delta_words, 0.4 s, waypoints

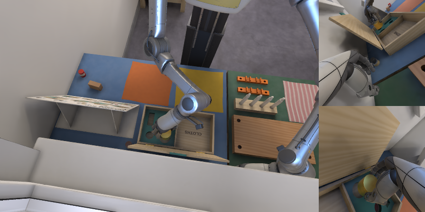R 34 823 243, -1 100 1, -92 -1 -38, 48, tips 14 20 134, 25 84 135, 6 84 136, -11 77 131. L 357 849 63, -8 99 -10, 100 8 -3, 42, tips 14 -22 134, 25 -79 136, 6 -80 135, -11 -81 131. Base. Camera 926, 0 91 42, 100 -1 0

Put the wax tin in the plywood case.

R down 25 near 6 tipaway 0 close 14t502534490i498478495m500485497r500500500 L away 1 tipaway 0 open 1t500500500i500500500r500500500 B500500500
